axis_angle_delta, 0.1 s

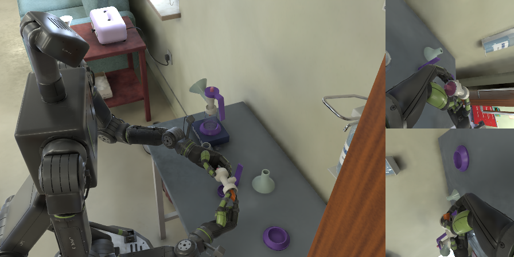R 491 -181 123, 40 78 48, 73 5 -69, 4, tips 17 33 124, 16 60 125, 7 45 63, -10 43 56, -22 42 51. L 479 -81 123, 15 -99 7, -91 -11 40, 37, tips 15 -21 124, 25 -74 125, 7 -73 125, -10 -42 56, -22 -42 51. Base. Camera 242 -894 1095, 13 73 -68, 98 -17 0

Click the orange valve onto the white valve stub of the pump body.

right position: 0.0 -0.3 0.1; rotation: -0.21 0.14 0.97 0.2; gripper: 0.0; thumb: 0.0 1.6 -0.6; index: 0.3 -1.7 -0.6; middle: 0.0 -0.1 0.0; ring: 0.0 -0.1 0.0; little: 0.1 0.0 0.0
left position: 0.0 -0.2 0.0; rotation: -0.14 -0.03 -0.99 0.1; gripper: 2.2; thumb: 0.2 -3.0 -0.9; index: -0.3 1.6 -0.4; middle: 0.0 1.4 -0.4; ring: 0.0 0.0 0.0; little: 0.0 0.0 0.0
base: 0.0 0.0 0.0
